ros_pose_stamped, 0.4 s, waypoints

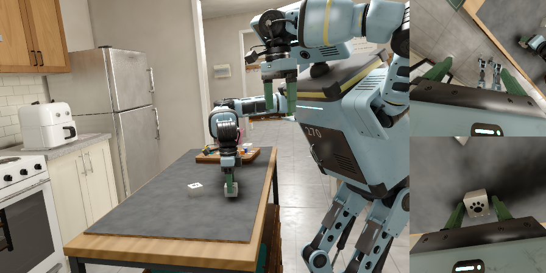R 485 -20 882, 0 0 -100, -42 -91 0, 62. L 421 264 1188, 0 0 -100, 0 -100 0, 110. Base. Camera 814 999 1275, -23 -96 -18, -96 25 -10
right_pose: {position: {x: 0.4854, y: -0.0204, z: 0.8820}, orientation: {x: -0.977, y: 0.213, z: -0.002, w: 0.000}}
right_gripper: {position: 0.0617}
left_pose: {position: {x: 0.4213, y: 0.2637, z: 1.1879}, orientation: {x: 1.000, y: 0.001, z: 0.000, w: 0.000}}
left_gripper: {position: 0.1100}
base: {forward: 0.0000, left: 0.0000, turn_left: 0.000}

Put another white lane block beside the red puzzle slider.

right_pose: {position: {x: 0.4852, y: -0.0206, z: 0.8819}, orientation: {x: -0.977, y: 0.213, z: -0.003, w: 0.000}}
right_gripper: {position: 0.0377}
base: {forward: 0.0000, left: 0.0001, turn_left: 0.000}
